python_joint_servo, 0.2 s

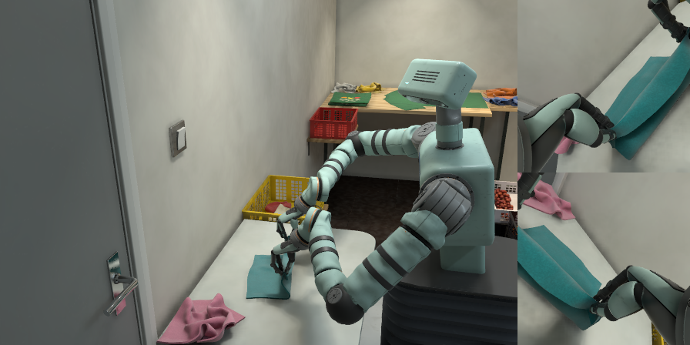R joints 69 51 -79 111 54 -77 101, 504 -110 197, 3 1 -100, 98 17 3, 1, tips 13 27 105, 18 41 105, 3 42 104. L joints 43 30 -48 115 50 -115 105, 471 82 196, 3 -1 -100, -100 -6 -3, 0, tips 13 -30 105, 17 -42 106, 4 -42 105. Torso joints 243. Base. Camera 153 1308 997, 28 -89 -36, -96 -28 -3
right.servo_j([1.211, 0.897, -1.377, 1.945, 0.938, -1.341, 1.766])
right.gripper.move(0.001)
right.move_thumb(0.013, 0.027, 0.105)
right.move_index(0.018, 0.041, 0.105)
right.move_middle(0.003, 0.042, 0.104)
left.servo_j([0.742, 0.530, -0.846, 2.000, 0.874, -2.007, 1.834])
left.gripper.move(0.000)
left.move_thumb(0.013, -0.030, 0.105)
left.move_index(0.017, -0.042, 0.106)
left.move_middle(0.004, -0.042, 0.105)
torso.move(0.243)
base.move(0.000, 0.000, 0.000)

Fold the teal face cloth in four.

right.servo_j([1.216, 0.860, -1.386, 1.856, 0.920, -1.282, 1.721])
right.gripper.move(0.000)
right.move_thumb(0.015, 0.052, 0.095)
right.move_index(0.016, 0.026, 0.098)
right.move_middle(0.003, 0.037, 0.102)
left.servo_j([0.764, 0.540, -0.858, 1.927, 0.837, -1.906, 1.783])
left.move_thumb(0.015, -0.053, 0.095)
left.move_index(0.016, -0.027, 0.099)
left.move_middle(0.004, -0.037, 0.102)
